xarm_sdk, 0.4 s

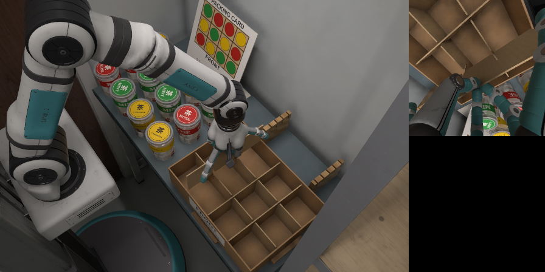R 476 -154 204, 2 2 -100, 1 100 2, 4, tips 0 -4 143, 110 -36 130, 8 11 144, -7 11 145, -111 -36 129. Base. Camera 121 -552 1155, 30 43 -85, 80 -60 -2
arm.set_servo_cartesian([475.7, -154.4, 204.3, 178.7, 1.0, 179.6])
arm.set_gripper_position(23)
arm.move_thumb(0.0, -4.2, 143.5)
arm.move_index(109.8, -36.0, 130.4)
arm.move_middle(7.7, 10.8, 144.4)
arm.move_ring(-7.5, 10.7, 144.8)
arm.move_little(-111.3, -36.4, 129.4)
base.move(0.0, 0.0, 0.0)

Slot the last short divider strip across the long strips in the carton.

arm.set_servo_cartesian([475.9, -154.4, 161.3, 178.9, 1.2, 179.6])
arm.set_gripper_position(0)
arm.move_thumb(0.0, 0.5, 140.7)
arm.move_index(111.4, -36.6, 128.9)
arm.move_middle(4.8, 6.5, 141.7)
arm.move_ring(-4.8, 5.4, 141.8)
arm.move_little(-111.6, -36.6, 129.0)
base.move(-0.1, 0.1, 0.0)
